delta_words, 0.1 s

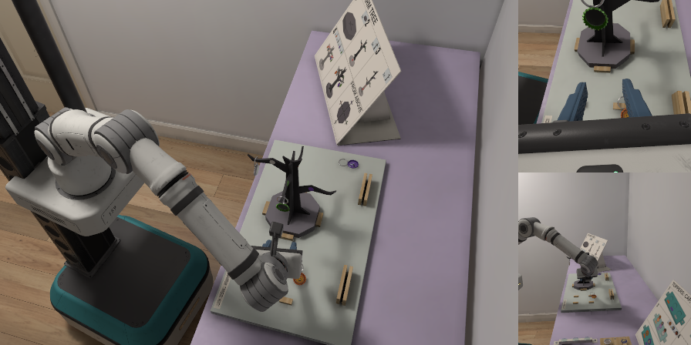R -11 997 587, 14 65 75, 99 -3 -16, 46. Base. Camera 1915, -5 78 63, 100 6 0

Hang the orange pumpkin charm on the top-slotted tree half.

R right 18 down 21 near 18 tipnear 19 ccw 6 tipright 1 B500500500
